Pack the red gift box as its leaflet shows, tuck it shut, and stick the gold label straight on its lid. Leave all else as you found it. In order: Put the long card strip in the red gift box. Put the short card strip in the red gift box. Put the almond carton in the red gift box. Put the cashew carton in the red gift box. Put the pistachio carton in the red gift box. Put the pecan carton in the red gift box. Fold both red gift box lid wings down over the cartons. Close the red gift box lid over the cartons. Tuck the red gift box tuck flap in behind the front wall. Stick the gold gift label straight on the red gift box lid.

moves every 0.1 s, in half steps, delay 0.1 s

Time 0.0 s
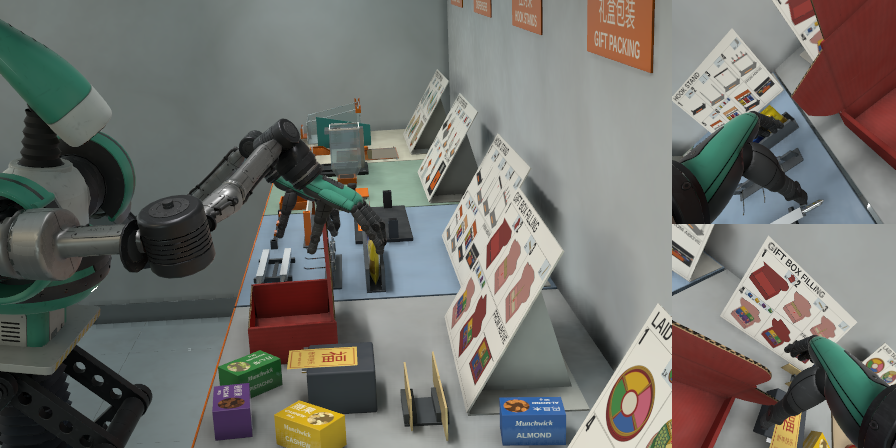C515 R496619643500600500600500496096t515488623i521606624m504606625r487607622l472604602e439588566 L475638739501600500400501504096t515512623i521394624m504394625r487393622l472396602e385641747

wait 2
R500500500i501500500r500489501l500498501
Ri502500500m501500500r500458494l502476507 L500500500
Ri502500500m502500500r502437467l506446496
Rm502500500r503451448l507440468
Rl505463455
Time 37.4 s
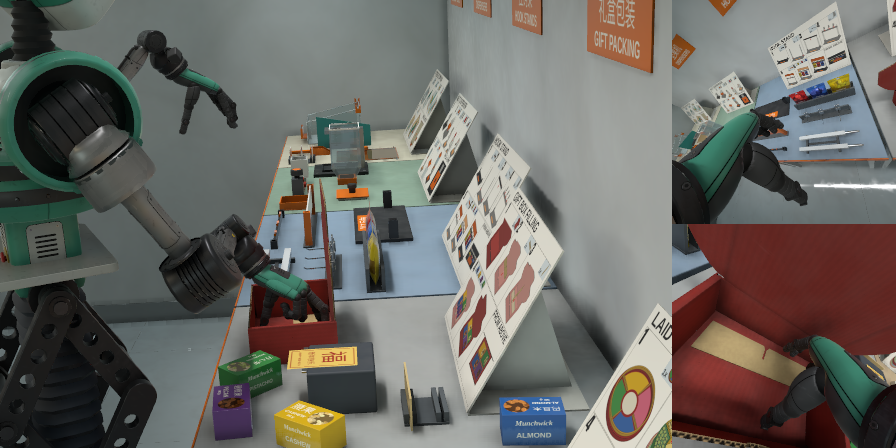C515 R468667670500600500600500494096t515488623i524605624m506606625r491541566l479539559e443609586 L422582772500600500410500457096t515512623i521394624m504394625r487393622l472396602e345588730

R507520505
R506516501
R502512499
R500508500
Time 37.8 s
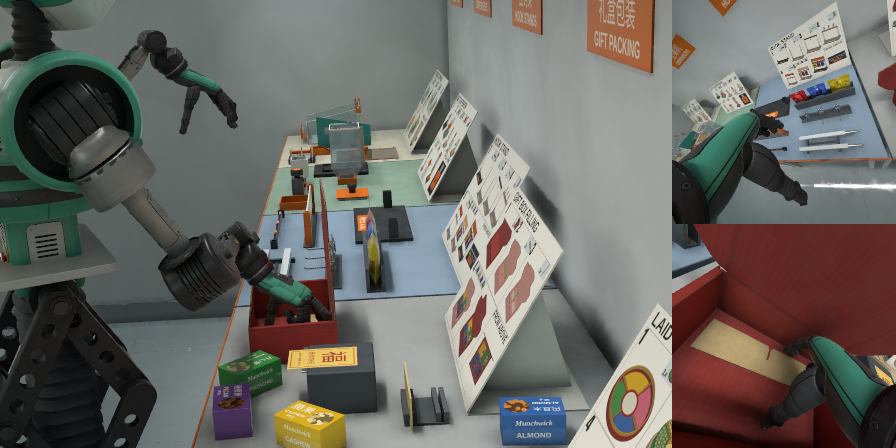C515 R469671671500600500600500494096t515488623i524605624m506606625r491541566l479539559e442609587 L422582772500600500410500457096t515512623i521394624m504394625r487393622l472396602e345588730

hold
Rm500500501
hold
R500502500498500501500
hold
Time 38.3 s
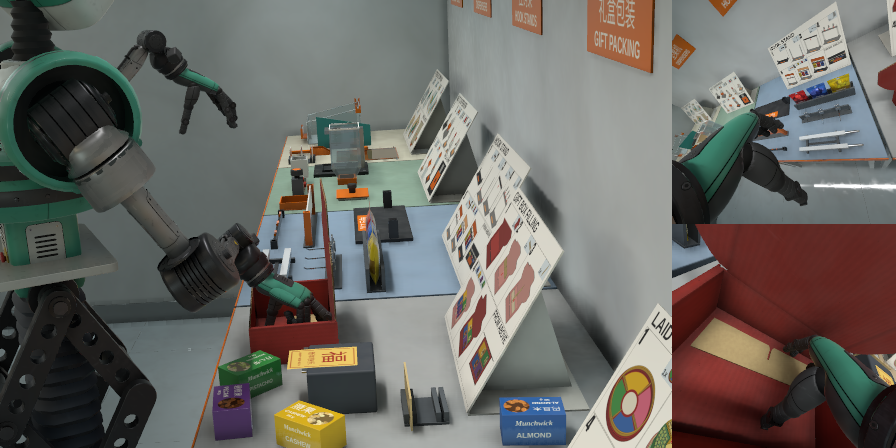C515 R469671671501600500600499494096t515488623i524605624m506606625r491541566l479539559e442609588 L422582772500600500410500457096t515512623i521394624m504394625r487393622l472396602e345588730

hold
Rm501500500
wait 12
Rm501501500
hold
hold
hold
hold
hold
hold
hold
hold
Rm501500501
hold
hold
hold
hold
hold
Rm501501500
hold
Rm501501499
hold
hold
Rm501500500
hold
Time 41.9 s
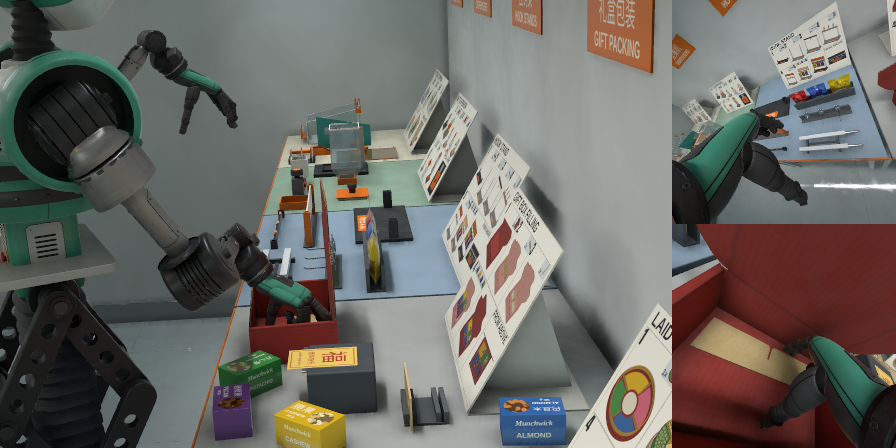C515 R469671671501600500600499493096t515488623i524605624m507607625r491541566l479539559e442609588 L422582772500600500410500457096t515512623i521394624m504394625r487393622l472396602e345588730

hold
hold
hold
Rm501500501
hold
hold
hold
Rm500499500
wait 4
R499502498t500507501i500495501m500497500
Rt500513501i500489501m500492500
Rt500516501i500486501m500487500
R496502498t500513501i500488500m500487501
R496502498t500507501i500491500m500487501
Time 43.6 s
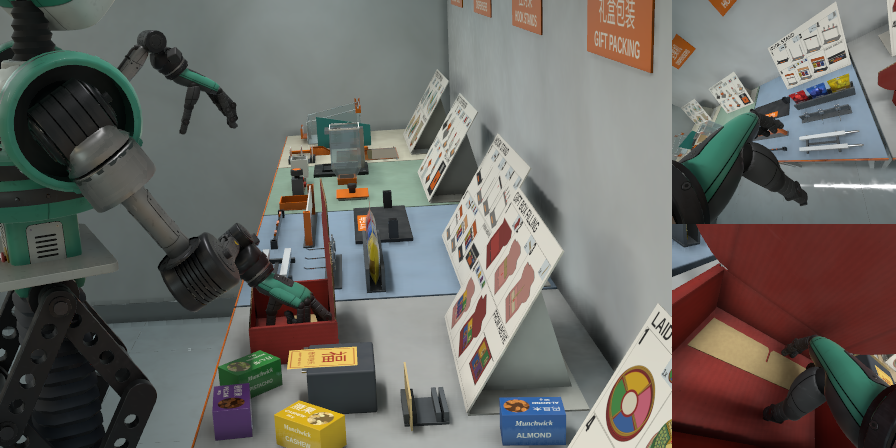C515 R469671671501600500600499494084t515499624i524594626m506601625r491541566l479539559e442609588 L422582772500600500410500457096t515512623i521394624m504394625r487393622l472396602e345588730

Rt500507500i500496500m500488500
R497504500t500502500i500501500m500499500
Rt500508500i500499500m500501500r500500499
Rt500513500i499495500m500499500r499500497l500500497
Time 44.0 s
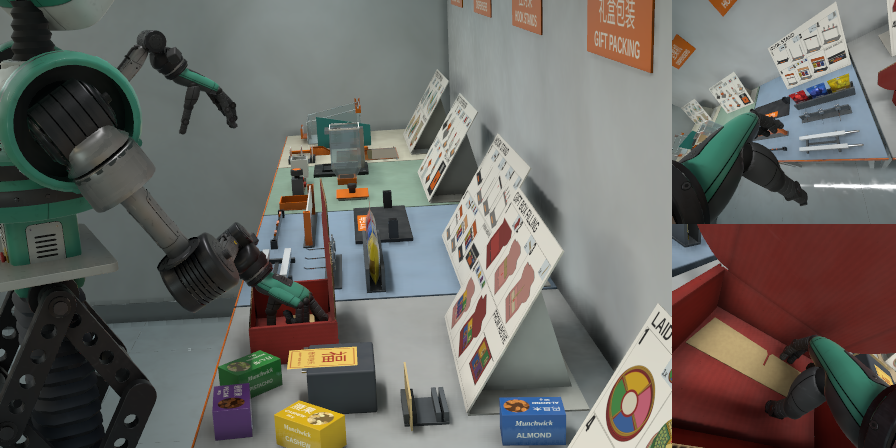C515 R469671671500600500600500494068t515505624i524587626m506589625r491541566l479539559e442609588 L422582772500600500410500457096t515512623i521394624m504394625r487393622l472396602e345588730

R499504498t501514500i499494500m500497500
Rt501512499i500494500m500496500r500500497
R500504497t501510499i500495500m500495500r500500497l501501498
Rt500504500i500498500m500496500l501501498
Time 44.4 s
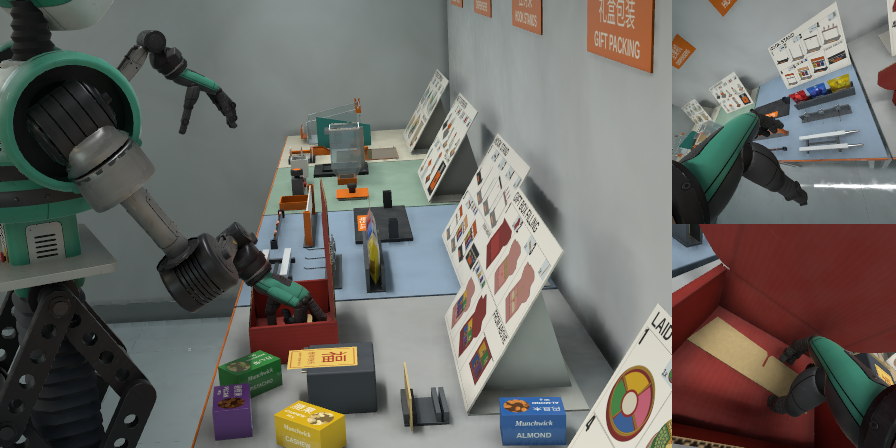C515 R468671671500600500600500494056t515514625i523582626m506587625r490541563l479539556e442609588 L422582772500600500410500457096t515512623i521394624m504394625r487393622l472396602e345588730

Rt500498500i500500499m500496500r500500497l500501498
Rt500501500i500495500l500500498
Rr500501499l500500499
Rt499500500r500501501l500500501
Ri500497500r500500502
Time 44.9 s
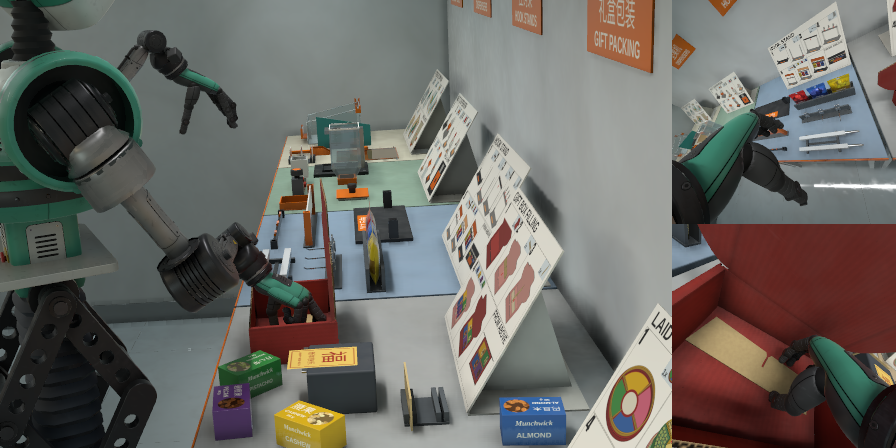C515 R469671671500600500600500493048t516518624i524579626m506582625r490541559l478540554e442609587 L422582772500600500410500457096t515512623i521394624m504394625r487393622l472396602e345588730

Ri500498500r500500502l500499502
Rt499499500m500501500r500500502l501499502
Rr500500502l501499502
Rt500504500i500497500m500499500
Rt500506500i500496500m500497500r500500499l500501499
R499506498i500495500r500500497l500501498
Rt500506499i500494499m500497499l500500498
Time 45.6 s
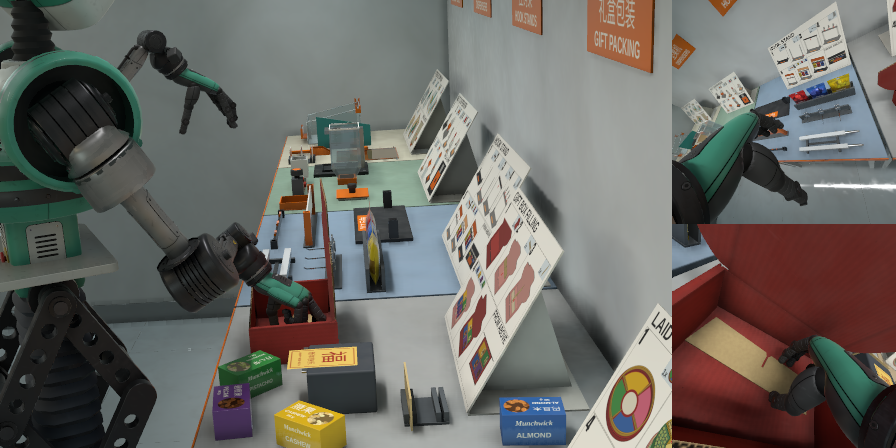C515 R468671671500600500600500493047t516518624i524579626m506582625r490541562l479540556e442609587 L422582772500600500410500457096t515512623i521394624m504394625r487393622l472396602e345588730

R500504500t500506499i499493499m500498500r500500497l500501498
R500502500m500498500l500501498
R500498500t500506499r499501498
R499492498
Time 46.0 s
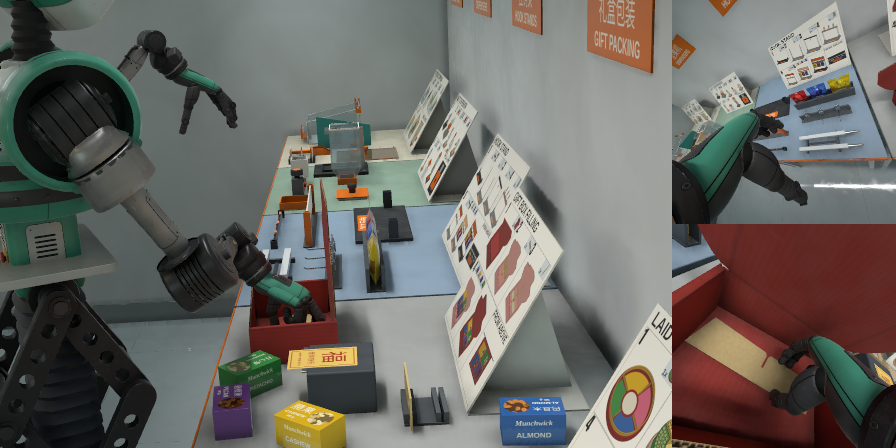C515 R468671671500600500600500493042t515521624i523576625m506579625r490541559l478541553e442609588 L422582772500600500410500457096t515512623i521394624m504394625r487393622l472396602e345588730

R499484498t500504500i500496500m500498500r500501499l500500499
R500480500r500501499
R500480500m500499500
R500482500
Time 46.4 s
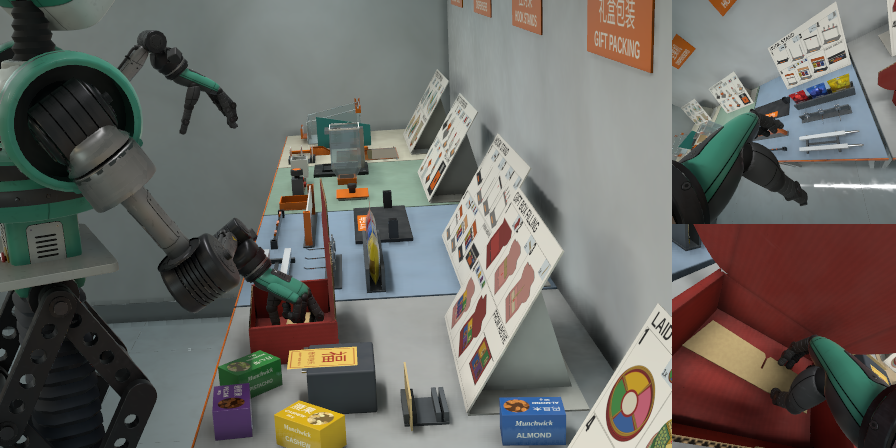C515 R468668671500600500600500494038t515523624i523574626m506577625r490542557l478541552e442609587 L422582772500600500410500457096t515512623i521394624m504394625r487393622l472396602e345588730

R500484500e510494497
R502488499
hold
R500498500
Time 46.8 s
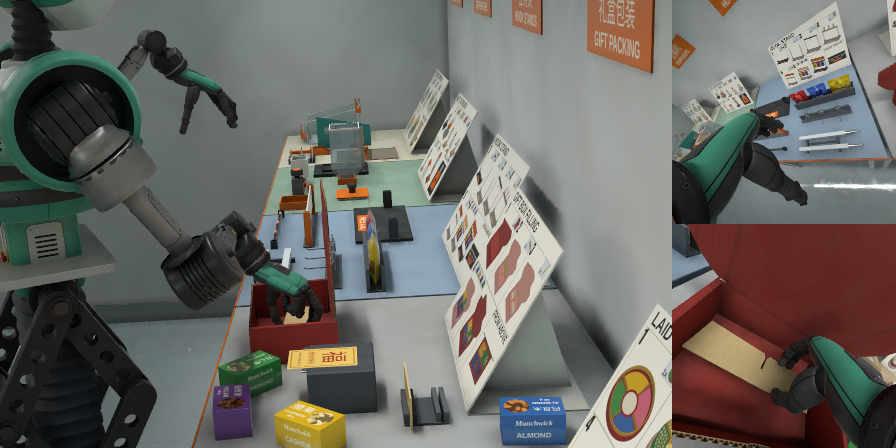C515 R468665671500600500600500494038t515523624i524574626m506577625r490542557l478541552e444608587 L422582772500600500410500457096t515512623i521394624m504394625r487393622l472396602e345588730

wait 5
Li501500500r500508501l500501501
Li502500500m501500500r500538496l502520507
Lm502500500r502562471l505552498
Li502500500r502552451l507562471
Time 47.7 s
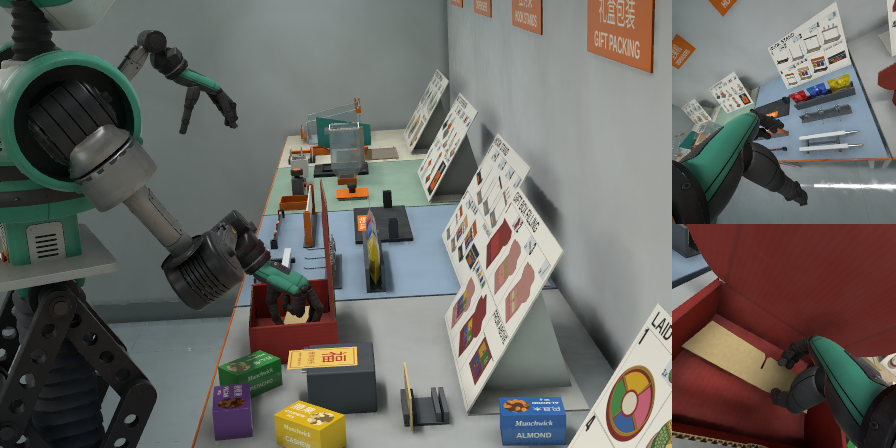C515 R468665671500600500600500494038t515523624i524574626m506577625r490542557l478541552e444608587 L422582772500600500410500457096t515512623i522395624m504394625r487408623l472402605e345588730

Lr503524452l505539452
Ll502512464
Ll500499484
hold
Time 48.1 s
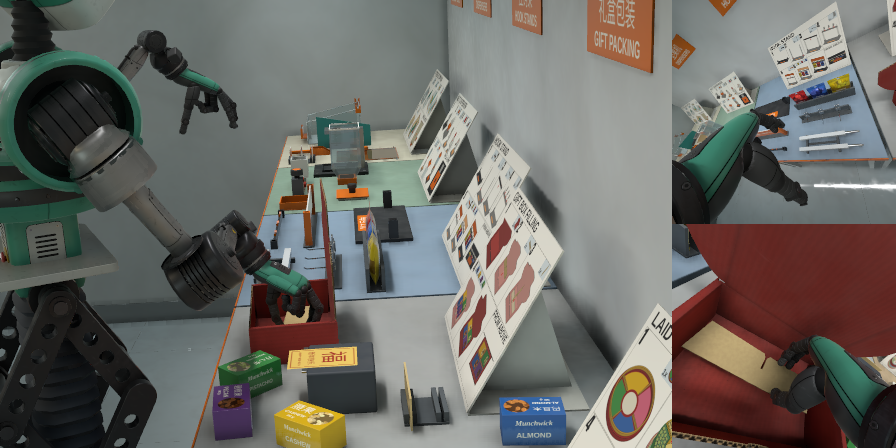C515 R468665671500600500600500494038t515523624i524574626m506577625r490542557l478541552e444608587 L422582772500600500410500457096t515512623i524395624m506394625r490460569l479462565e345588730

R500496500 Lt500495501i500509501m500506500r500500499l500499497
R500490500 Lt500489501i500514501m500511500
R500478500 Lt500489501i500513500m500512500
R500466500 Lt500487500i500511500m500512500
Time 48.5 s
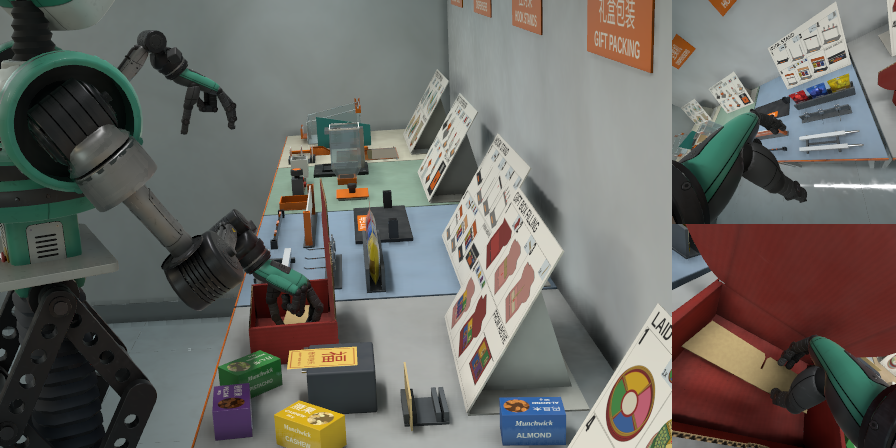C515 R468664671500600500600500494038t515523624i524574626m506577625r490542557l478541552e444608587 L422582772500600500410500457090t515507624i524404626m506400625r490460566l478461560e345588730

R500458500 L505502493498500501500t500488500i500512500m500512500
R500454500 L512508483497498505500t500488500i500512500m500512500
R499454498 L524520463496498511500t500488500i500512500m500512500
R500452500 L539532440493496516500t500489500i500505500m500512500
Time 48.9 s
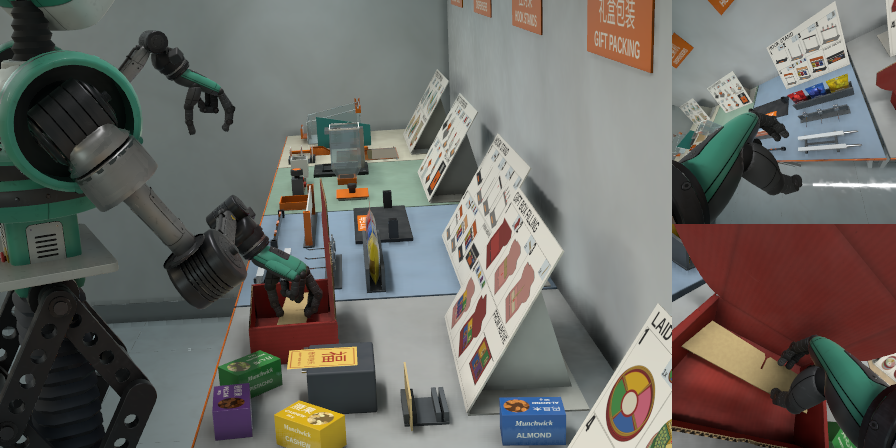C515 R468656671500600500600500494038t515523624i524574626m506577625r490542557l478541552e445608586 L423583771499600499410498456059t515491624i524420625m506416625r490460566l478460560e346587730

R498452501499494493500 L549540421490496519500t500490500i500505500m500505500
R491450505501484479500 L556542413490494519500t500498500i500503500m500505500e524490511
R484456505501474463500e521488488 L555546412488494517500t500497500i500503500e526484513
R479466509502468452500 L555546412488494517500e533482515
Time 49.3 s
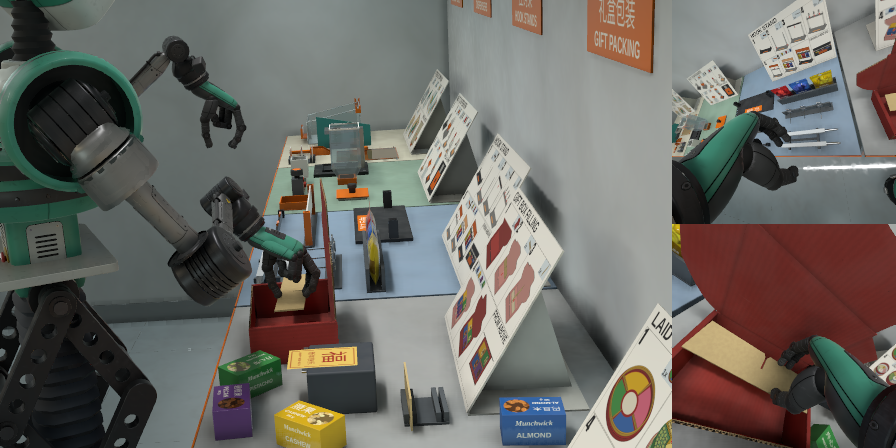C515 R468647671506600500600494498038t515523624i524574626m506577625r490542557l478541552e447606586 L432590757486599493413484454038t515480624i524427625m506426625r490460566l478460560e350586732

R476474512506464447500 L555546412488496517500t500493499i499504499m500503499r500500498l501500498e546490509
R475482510509460444500 L555548412488496517500t500499500i500501500m501501500r499500500l501500500e555496504
R476486509513460446500 L555550409488496517500i500499500r500500501e560500498
R478490508517460448500 L553550410488494517500r500500501e562498496
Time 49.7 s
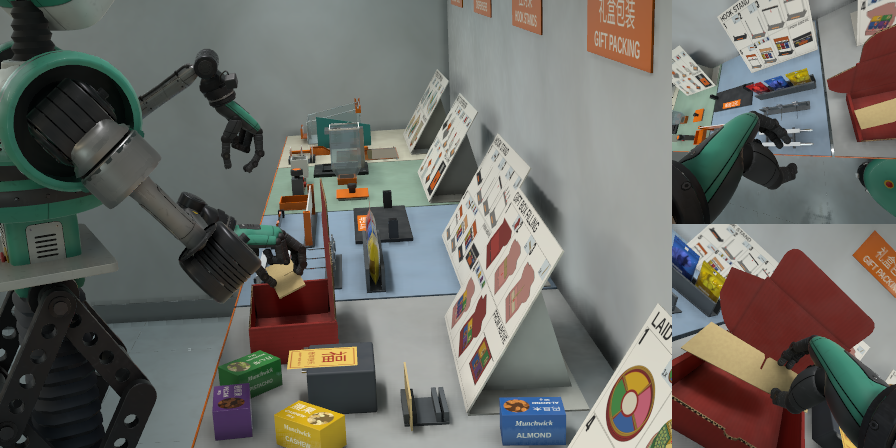C515 R465640674540591510589459521038t515523624i524574626m506577625r490542557l478541552e451604582 L442600739474595484417470453031t515476624i523431625m506430625r490460565l479460559e359584734

R479492506521462450500 L552550412488494517500e565506488
R481496505523464453500 L549552411487496516500e567508484
R485498504520470461500 L548554410489496514500e566514477
R491502502515478475500 L545556412489494514500
